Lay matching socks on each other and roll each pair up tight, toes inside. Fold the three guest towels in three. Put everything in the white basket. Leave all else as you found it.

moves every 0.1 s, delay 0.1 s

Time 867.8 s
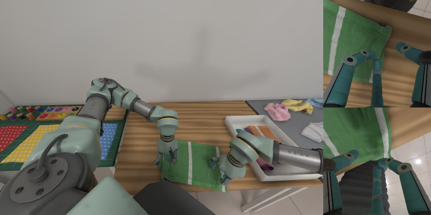C539 R570642308500600500554500416032t500452647i510506647m490506647e617556263 L510640327501599487431492428033t500549647i510494647m490494647e445563356 E537539

R496496499500526500500 L504494523502476503500
R496497500500526500500 L504495522502476503500
R495497500500526500500 L504496520502476502500
R494498500500525500500 L505497519502475502500
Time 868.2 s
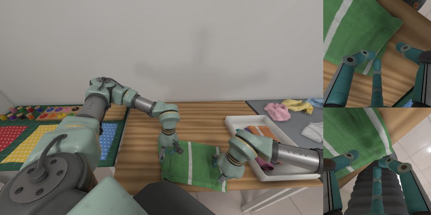C539 R569641308500600500529500404032t500452647i510506647m490506647e617557263 L511638335501599489453491412033t500549647i510494647m490494647e444562355 E537539

R494499500500525500500 L506499518501475501500
R494499500501525500500 L507499517502475501500
R494499500501526500500 L509499517502475500500
R493499499500526500500 L510499517502476500500
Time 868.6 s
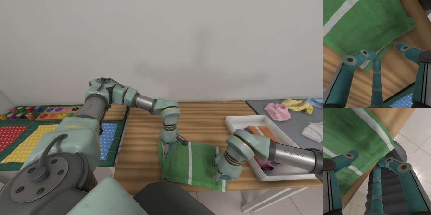C539 R567641309500600500502500400032t500452647i510506647m490506647e617559264 L513638341502600491478492403033t500549647i510494647m490494647e444563355 E537539

R493499500500525500500 L511499517502476500500
R492500500500525500500 L513499518502476500500
R492500500500525500500 L514500517502475500500
R491500500500526500500 L515500517502475500500
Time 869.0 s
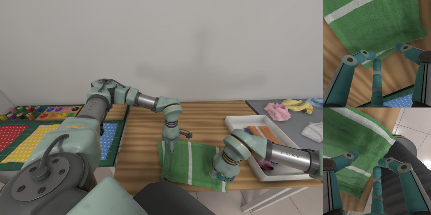C539 R565641309500600500475500403032t500452647i510506647m490506647e616562264 L516638347504600493504493400033t500549647i510494647m490494647e445564355 E537539

R491500500500526500500 L516500515502475500500
R491500500500526500500 L516500514502475500500
R491500500500525500500 L517500512502475500500
R490500500501525500500 L518500511502475500500
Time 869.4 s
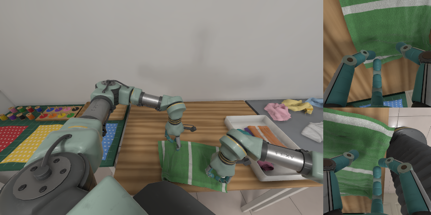C539 R562641309500600500449500414032t500452647i510506647m490506647e614565265 L521639352505600496530495405033t500549647i510494647m490494647e448565356 E537539

R490500500500525500500 L518500509502476500500
R490501500500525500500 L519500508502476500500
R490501500500526500500 L520500506501476501500
R490502500500526500500 L520501505500476501500
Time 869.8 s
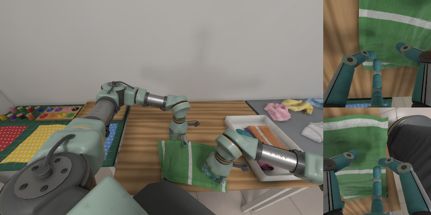C539 R559642310500600500428500430032t500452647i510506647m490506647e613568266 L526639355505600499554497416033t500549647i510494647m490494647e453567356 E537539

R490502500500526500500 L522503504500476501500
R489503500500525500500 L523504503500476501500
R489504500500525500500 L525506503500476501500
R488506500500525500500 L526507503500476502500
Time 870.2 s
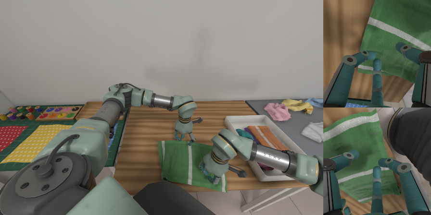C539 R556643310500600500412500453032t500452647i510506647m490506647e610572267 L533640357504600500574497432033t500549647i510494647m490494647e460569356 E537539

R489507500501526500500 L527509503500476502500
R488507500500526500500 L529509503500476502500
R488508500500526500500 L530511502500476501500
R487508500500525500500 L531511501500476501500
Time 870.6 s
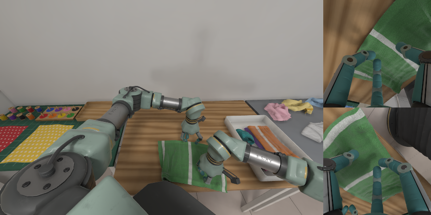C539 R552645310500600500402500478032t500452647i510506647m490506647e608576268 L541644359502600500589499453033t500549647i510494647m490494647e470572356 E537539

R488508500500524500500 L530512501500478501500
R489508499500522500500 L528511500500479501500
R490507499500518500500 L524509500500483501500
R492505499501514500500 L519507499500486501500
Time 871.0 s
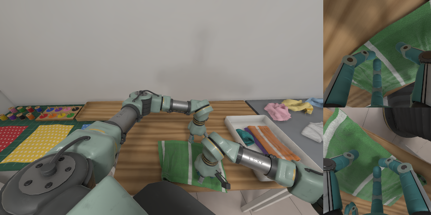C539 R548648311500600499400500504032t500452647i510506647m490506647e604581269 L550648360500600500597500476033t500549647i510494647m490494647e480576353 E537539

R495503499501509500500 L512504499500491500500
hold
R499499499
L501498499
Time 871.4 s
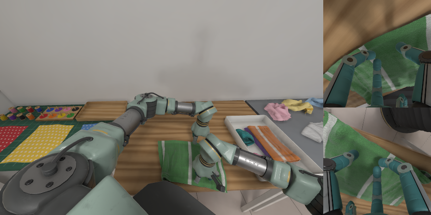C539 R547649311500600500401500514032t500452647i510506647m490506647e603584269 L554649360500600500599500486033t500549647i510494647m490494647e485578352 E537539

hold
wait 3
R500500498 L499500499
R500502498500501500500 L499502499
R499505497 L498505499
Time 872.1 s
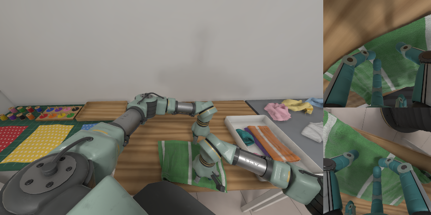C539 R547649311500600500401500514032t500452647i510506647m490506647e603584269 L554649360500600500599500486033t500549647i510494647m490494647e485578352 E537539

R499507497 L498507499
R498509497500501500500 L498508499500501500500
R498510497 L499509499
R498511497500501500500 L499510499
